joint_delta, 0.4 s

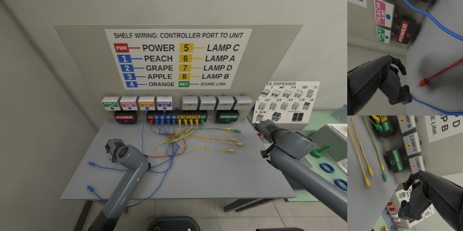R joints -31 66 5 128 7 -48 27, 476 -470 141, 26 -53 -81, 96 21 17, 16, tips 17 24 108, 26 69 109, 6 43 74, -13 40 66. L joints -12 14 -28 118 -52 -89 35, 428 302 68, -6 62 -78, -91 -36 -21, 16, tips 17 -23 108, 26 -68 109, 6 -44 75, -13 -40 66. Torso joints 703. Base. Camera 132 -2 621, 71 -2 -70, -3 -100 0

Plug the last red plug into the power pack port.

R499500500500500500500499t500500500m500500500r500500500 L508516458360413518574501t500500500i500499500m500500500r500500500 B500500500
